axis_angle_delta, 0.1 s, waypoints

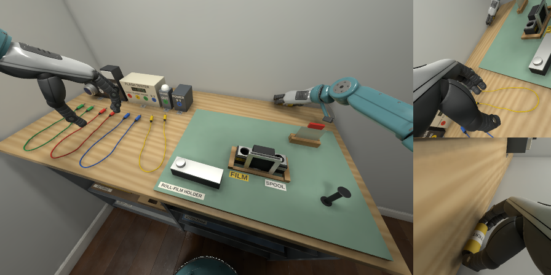R 765 -350 19, 71 -18 -68, 25 97 0, 61, tips 16 10 124, 21 87 126, 4 86 125. L 444 245 195, 0 0 -100, -75 66 0, 53, tips 15 -13 124, 21 -81 125, 4 -81 126. Base. Head 2 48. Camera 209 2 382, 67 2 -74, 3 -100 0

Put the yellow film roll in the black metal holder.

right position: -0.1 0.0 0.1; rotation: -0.30 0.56 -0.78 0.3; gripper: 4.6; thumb: 0.0 1.6 -0.1; index: 0.0 -0.9 0.0; middle: 0.0 -1.1 -0.1
left gripper: 5.4; thumb: 0.0 0.0 0.0; index: 0.0 0.0 0.0; middle: 0.0 0.0 -0.1
base: 0.0 0.0 0.0
head: 0.2 0.0
